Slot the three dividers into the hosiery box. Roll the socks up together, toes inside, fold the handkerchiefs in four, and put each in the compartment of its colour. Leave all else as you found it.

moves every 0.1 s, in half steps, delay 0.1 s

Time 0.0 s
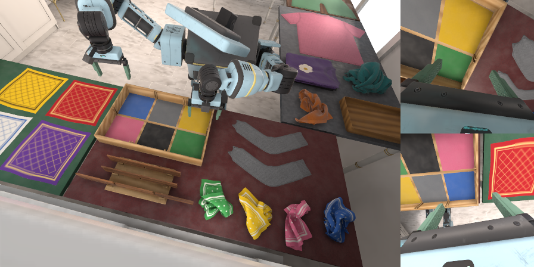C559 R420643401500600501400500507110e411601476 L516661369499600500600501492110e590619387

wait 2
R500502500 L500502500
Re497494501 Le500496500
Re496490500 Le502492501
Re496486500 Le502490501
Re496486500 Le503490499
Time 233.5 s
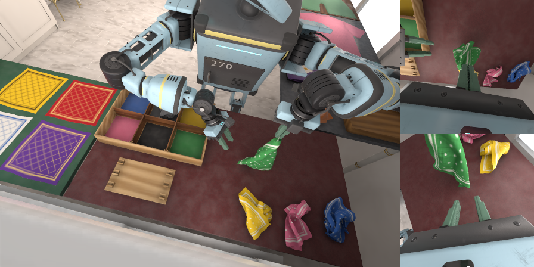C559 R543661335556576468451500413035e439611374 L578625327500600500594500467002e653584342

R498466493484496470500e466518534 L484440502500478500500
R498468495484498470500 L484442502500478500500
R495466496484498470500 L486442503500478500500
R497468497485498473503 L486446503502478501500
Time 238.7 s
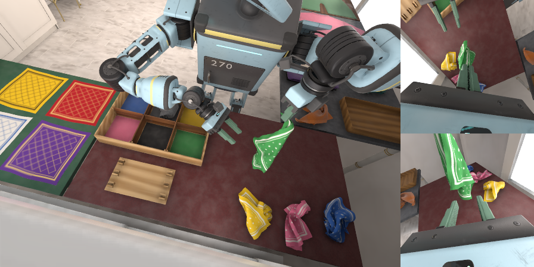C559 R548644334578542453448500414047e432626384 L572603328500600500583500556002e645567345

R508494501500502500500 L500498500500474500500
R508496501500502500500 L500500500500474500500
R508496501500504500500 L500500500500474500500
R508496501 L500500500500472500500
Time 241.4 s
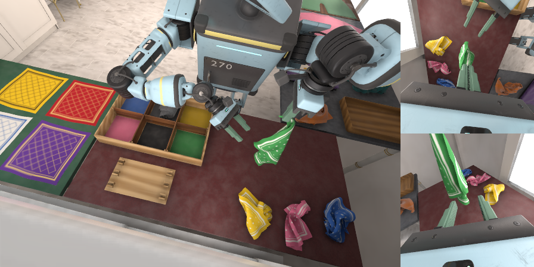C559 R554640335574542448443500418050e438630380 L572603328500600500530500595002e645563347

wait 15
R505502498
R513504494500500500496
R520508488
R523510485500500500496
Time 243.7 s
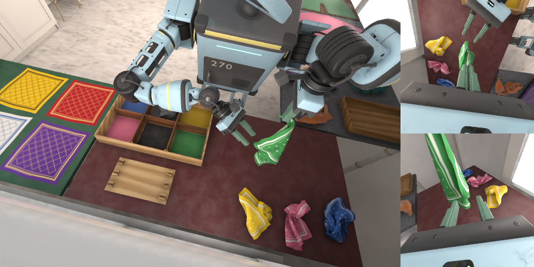C559 R561643331575542448443500418042e445632376 L572603328500600500530500595002e645563347

R524512483
R521512484
R518512487
R514506492
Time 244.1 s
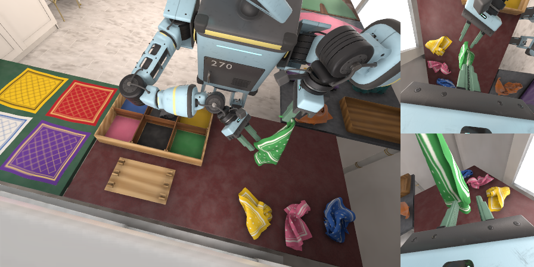C559 R566646328574542448443500418042e450633373 L572603328500600500530500595002e645563347

R506504496
R503502499
hold
hold
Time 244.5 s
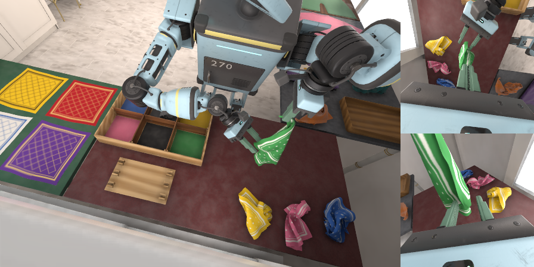C559 R568647326575542448443500418042e452634373 L572603328500600500530500595002e645563347

R500500500500500500460
hold
hold
hold
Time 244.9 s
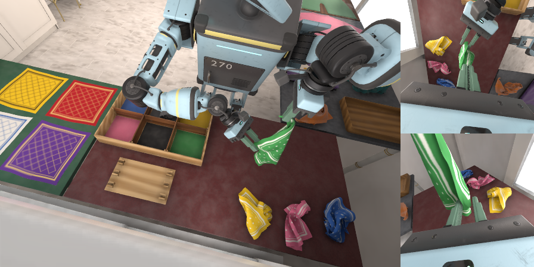C559 R568647326575542448443500418017e452634373 L572603328500600500530500595002e645563347

hold
hold
hold
hold
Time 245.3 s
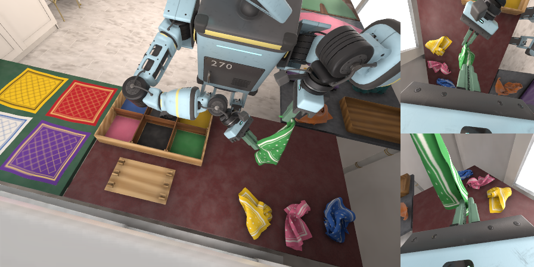C559 R568647326575542448443500418007e452634373 L572603328500600500530500595002e645563347

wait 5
R497498503501498503500 L502502501500506500500
R493496506504498506500 L506506502500516500500
R492496510505496508500 L509508504500524500500
R491494514506494511500 L511510504500530500500
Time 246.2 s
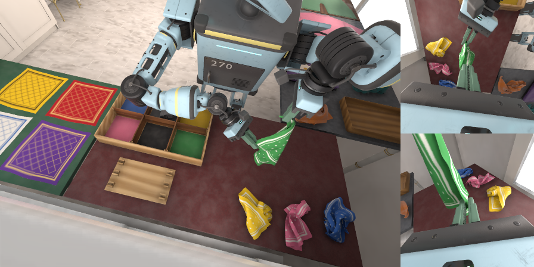C559 R567646327574545450444500417007e451632372 L573604329500600500538500593002e646564347

R488494515506494511500 L511512504500534500500
R488494515508494512500 L513514505500536500500
R488494515508494514500 L512514507500536500500
R488492515506494513500 L511512504500534500500
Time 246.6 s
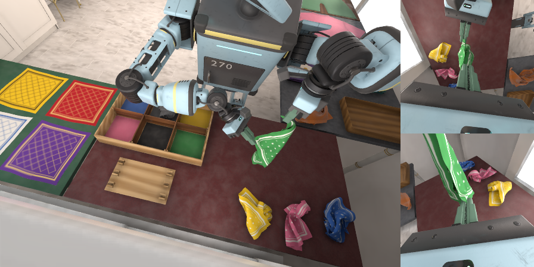C559 R564645330571554456448499415002e449624370 L575607330500600500560500580002e649567347

R488494515506494511500 L511512504500534500500
R488494515508494512500 L511512504500534500500
R488494515508494512500e496460494 L513514505500536500500
R488494515506494513500 L513512505500536500500e511506504
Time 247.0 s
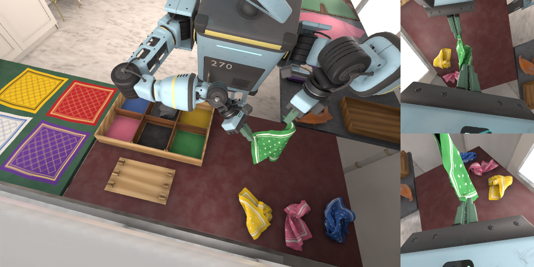C559 R561644333568563461452499413002e448617369 L578610331500600500579500562002e651571347

R488494515506494513500 L511512504500534500500
R488492515508494512500 L510512506500534500500
R488494515508494512500 L510514506500534500500
R488492515506494513500 L511512504498536499500
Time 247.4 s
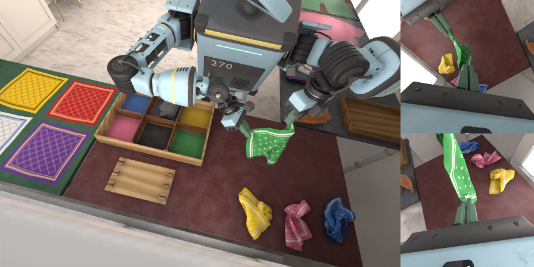C559 R558643337563571468455499411002e448609368 L581612332500600501592500538002e654573347

R488494515506494511500 L510512506500534500500
R490494515508494512500 L510512506500534500500
R490492515508494512500 L510512506500534500500
R492492516506494513500 L510512506500534500500
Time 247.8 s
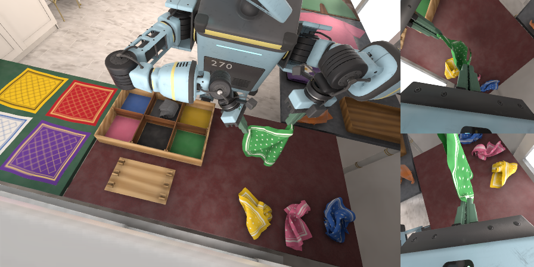C559 R556641340557578474459500409002e448604368 L583615333500600500599500513002e657576347

R492494514506494513500 L510514508500534500500
R492494514506494513500 L508514507500536500500
R493494512506496513500 L508512507500536500500
R494494510506496513500 L508512507500534500500
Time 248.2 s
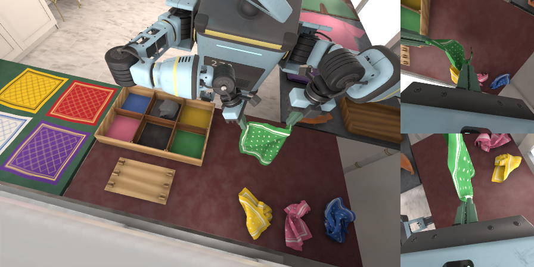C559 R554640343550584480463500407002e449600367 L585618335500600501599501486002e659580348

R494496510505496515500 L507514509498534499500e509504505
R493496512503496514500 L507514509498534499500
R493494512504496512500 L507512509500534500500
R496494511506496513500 L507512509500534500500
